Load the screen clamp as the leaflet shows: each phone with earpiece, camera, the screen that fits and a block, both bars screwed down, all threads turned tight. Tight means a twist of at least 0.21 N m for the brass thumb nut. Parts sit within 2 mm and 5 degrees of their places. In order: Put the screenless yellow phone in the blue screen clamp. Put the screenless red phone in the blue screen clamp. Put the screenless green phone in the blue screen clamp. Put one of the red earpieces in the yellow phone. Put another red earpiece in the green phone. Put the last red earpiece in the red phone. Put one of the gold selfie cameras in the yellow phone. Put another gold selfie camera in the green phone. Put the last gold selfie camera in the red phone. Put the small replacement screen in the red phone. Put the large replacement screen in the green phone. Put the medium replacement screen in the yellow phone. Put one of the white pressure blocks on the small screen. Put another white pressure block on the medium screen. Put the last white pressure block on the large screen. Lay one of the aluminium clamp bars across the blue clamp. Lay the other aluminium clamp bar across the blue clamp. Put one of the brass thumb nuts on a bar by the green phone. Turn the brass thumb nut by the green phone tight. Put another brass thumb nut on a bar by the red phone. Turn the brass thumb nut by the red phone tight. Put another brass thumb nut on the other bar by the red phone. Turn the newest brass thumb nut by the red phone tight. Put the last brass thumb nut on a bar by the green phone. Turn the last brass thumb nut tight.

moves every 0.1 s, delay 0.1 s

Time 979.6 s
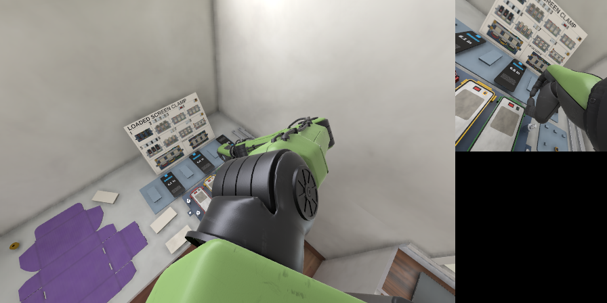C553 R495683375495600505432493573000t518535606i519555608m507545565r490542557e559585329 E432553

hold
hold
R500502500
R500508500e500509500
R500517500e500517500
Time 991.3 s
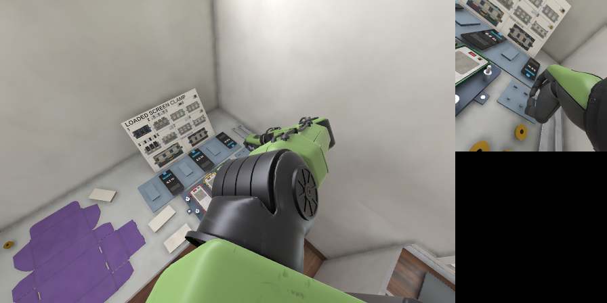C553 R531685394495600505430493571000t518535606i519554608m507544564r490542558e560585329 E432553

R473497502503497500500
R458495502504497500500
R450494500505497500500
R446493494505496500500
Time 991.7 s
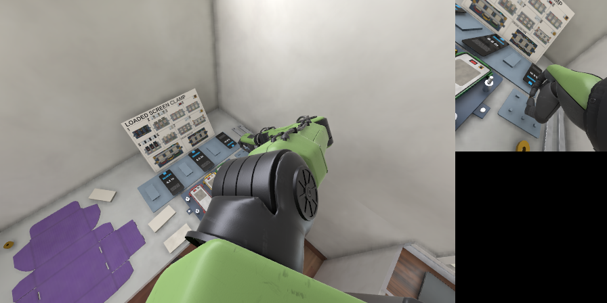C553 R521684395494600508428490568000t518535606i519554608m507544564r490542558e558585330 E432553

R446494488505497500500
R449495480504498500500
R452497473
R457499466
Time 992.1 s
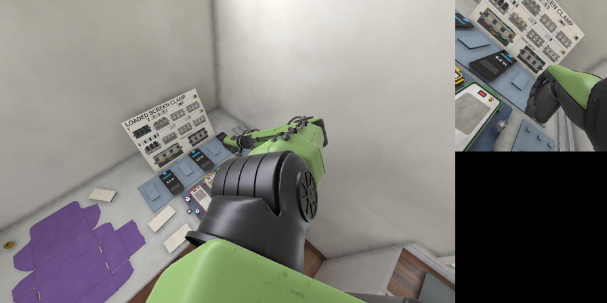C553 R499682390494599515425486564000t517535606i519554608m507544564r490542558e556587331 E432553

R460500462
R465501458499501500500
R467500456498502501500
R470499454497503501500
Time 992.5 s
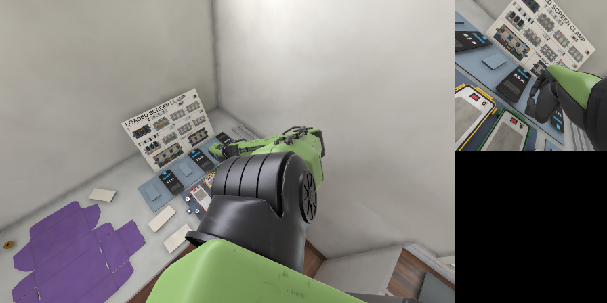C553 R482682375494599516425485565000t517535606i519554608m507544564r490542558e556594326 E432553

R471498453496504500500
R473496452496504500500
R475495453495504500500
R480495460495503500500
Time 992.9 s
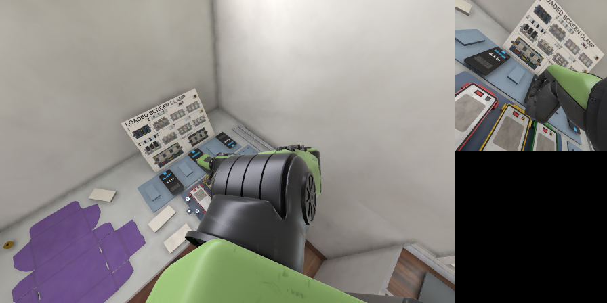C553 R470681356494599511429488569000t517535606i519554608m507544564r490542558e555604316 E432553

R484495469496503500500
R490496479497502500500
R494498486498501500500
R498499493t502504498m500501500r499501499
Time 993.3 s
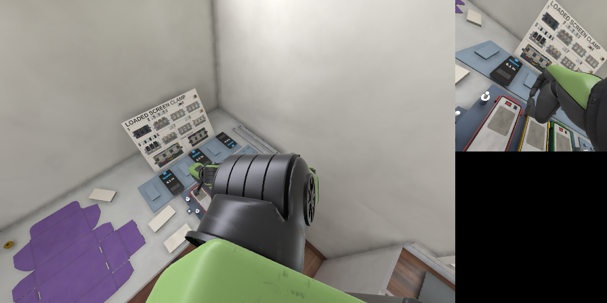C553 R463679343495600506432492573000t517535606i519554608m507544564r490542558e553612308 E432553

hold
R500500499
hold
hold
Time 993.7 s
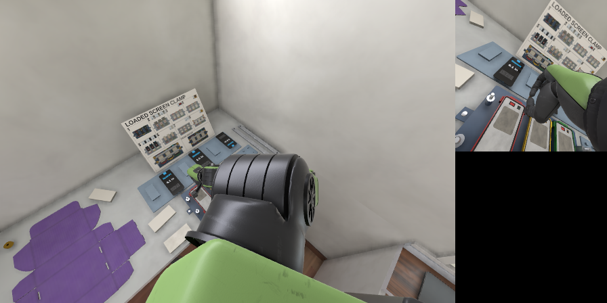C553 R463679341495600505432493573000t519535607i519554608m507545564r489543557e552613306 E432553

R500502500e500503500
R500509500e500510500
R500517500e500518500
R500524500e499523499
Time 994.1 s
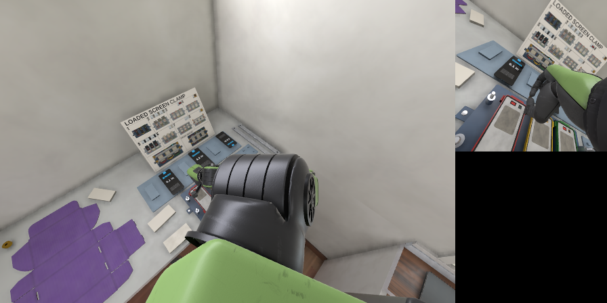C553 R463679341495600505432493573000t519535607i519554608m507545564r489543557e552612307 E432553

R500526500e499525498
R500525499e499524499
R500519499e501522501
R500510499e501513502
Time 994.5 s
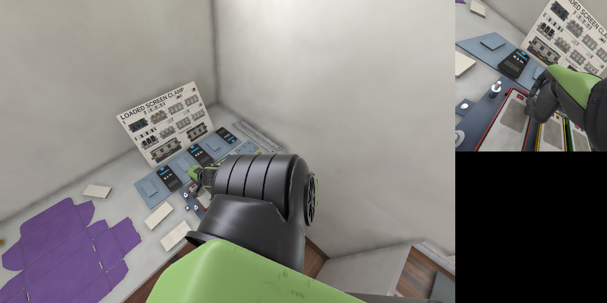C553 R462679341495600505432493573000t519535607i519554608m507545564r489543557e552612306 E432553

R500503500
hold
hold
hold
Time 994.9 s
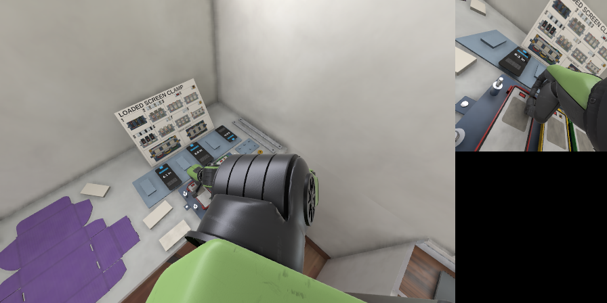C553 R463678341495600505432493573000t519535607i519554608m507545564r489543557e552613307 E432553

hold
hold
hold
R501500500
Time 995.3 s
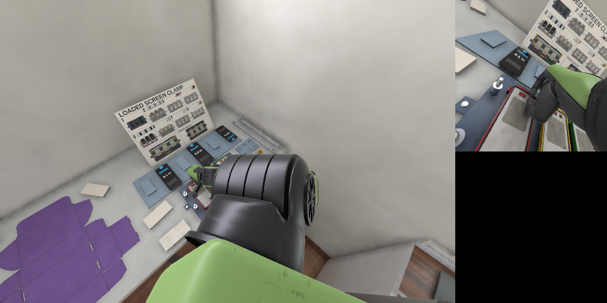C553 R462678341495600505432493573000t519535607i519554608m507545564r489543557e552613307 E432553

R502500500
hold
R501500500500501500500
R500500500
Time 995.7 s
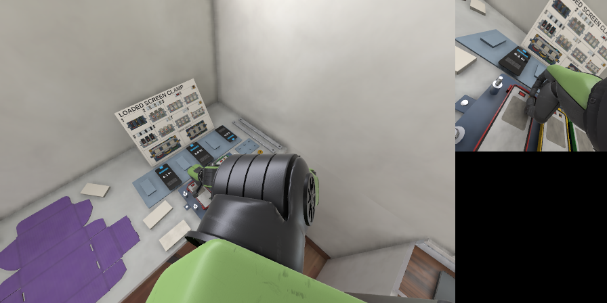C553 R463678341495600505432493573000t519535607i519554608m507545564r489543557e553612307 E432553

hold
hold
hold
Rt500502499i500498499
R500500500t500499500i500499500
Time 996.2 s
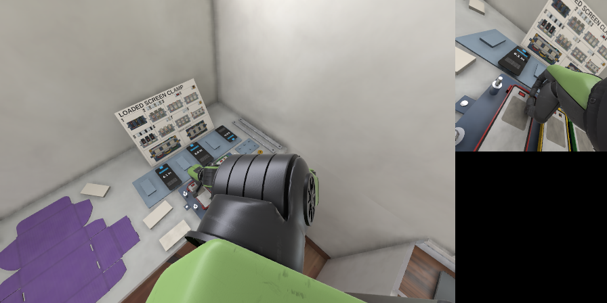C553 R463678341495600505433493574000t519535607i519554608m507545564r489543557e553612307 E432553

Rt500498500i500502500
Rt500497500i500503500
Rt500498500i500506500m500500502r500499501
Rt499501500i499504500m500499505r500499505
